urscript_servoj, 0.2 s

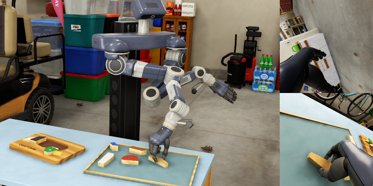R joints -45 78 104 77 -118 -58 75, 512 -281 30, 0 0 -100, -6 -100 0, 14, tips 15 26 125, 16 67 125, 6 44 74, -10 40 66, -21 39 60. L joints -70 49 101 139 -48 -60 -92, 307 410 165, -18 84 -50, -96 -3 29, 96, tips 15 12 123, 21 -106 124, 4 -106 125, -13 -107 122, -28 -104 102. Torso joints 508. Base. Camera 1587 -1288 706, -75 61 -25, 63 78 3
servoj([-0.7869, 1.3618, 1.8218, 1.3387, -2.0656, -1.0178, 1.3039]) # right
rq_move(217) # right
set_thumb([0.015, 0.026, 0.125]) # right
set_index([0.016, 0.067, 0.125]) # right
set_middle([0.006, 0.044, 0.074]) # right
set_ring([-0.010, 0.040, 0.066]) # right
set_little([-0.021, 0.039, 0.060]) # right
servoj([-1.2252, 0.8523, 1.7567, 2.4272, -0.8325, -1.0395, -1.6069]) # left
rq_move(0) # left
set_thumb([0.015, 0.012, 0.123]) # left
set_index([0.021, -0.106, 0.124]) # left
set_middle([0.004, -0.106, 0.125]) # left
set_ring([-0.013, -0.107, 0.122]) # left
set_little([-0.028, -0.104, 0.102]) # left
set_torso([0.508])
set_base([0.000, 0.000, 0.0000])

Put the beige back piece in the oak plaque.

rq_move(255) # right
set_thumb([0.015, 0.032, 0.123]) # right
set_index([0.016, 0.061, 0.124]) # right
set_middle([0.006, 0.043, 0.074]) # right
set_ring([-0.010, 0.040, 0.065]) # right
set_little([-0.021, 0.039, 0.059]) # right
set_base([0.000, 0.000, 0.0002])
